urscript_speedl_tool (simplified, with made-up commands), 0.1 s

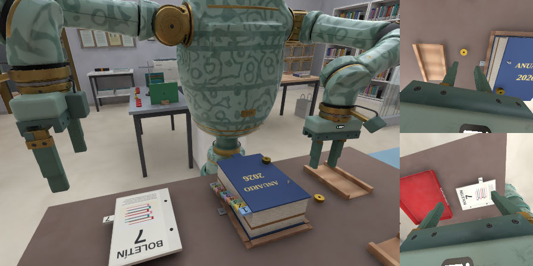R -221 173 289, 0 100 1, -28 -1 96, 110. L 307 281 439, 0 100 -1, -100 0 -10, 38. Base. Camera 403, -1 40 92, 100 3 0

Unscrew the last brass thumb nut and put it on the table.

right: speedl(in_tool([0.000, 0.000, 0.000, 0.00, 0.00, 0.00]), a=5)
right: rq_move(0)
left: speedl(in_tool([-0.034, 0.112, -0.009, 0.04, -0.01, 1.59]), a=5)
left: rq_move(168)
set_base([0.000, 0.000, 0.00])
